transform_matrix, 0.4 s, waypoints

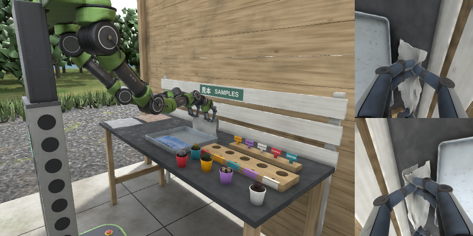R 830 -79 934, 48 0 -88, -88 0 -48, 0, tips 0 -5 141, 12 6 144, -12 7 144. L 830 82 933, 48 0 -88, 88 1 48, 0, tips 0 6 142, 12 -5 144, -12 -5 144. Base. Camera -211 -1118 1320, 57 78 -25, 81 -59 -1
right matrix: 0.002 -0.875 0.484 0.830 -1.000 -0.001 0.002 -0.079 -0.001 -0.484 -0.875 0.934; gripper: 0.000; thumb: 0.000 -0.005 0.141; index: 0.012 0.006 0.144; middle: -0.012 0.007 0.144
left matrix: -0.006 0.879 0.476 0.830 1.000 0.006 0.002 0.082 -0.001 0.476 -0.879 0.933; gripper: 0.000; thumb: 0.000 0.006 0.142; index: 0.012 -0.005 0.144; middle: -0.012 -0.005 0.144
base: 0.000 0.000 0.000

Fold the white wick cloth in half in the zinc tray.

right matrix: 0.001 -0.875 0.484 0.812 -1.000 -0.001 0.001 -0.079 -0.001 -0.484 -0.875 0.923; thumb: 0.000 0.015 0.129; index: 0.012 -0.011 0.135; middle: -0.012 -0.011 0.135
left matrix: -0.007 0.879 0.477 0.811 1.000 0.007 0.002 0.082 -0.002 0.477 -0.879 0.922; thumb: 0.000 -0.015 0.129; index: 0.012 0.011 0.135; middle: -0.012 0.011 0.135
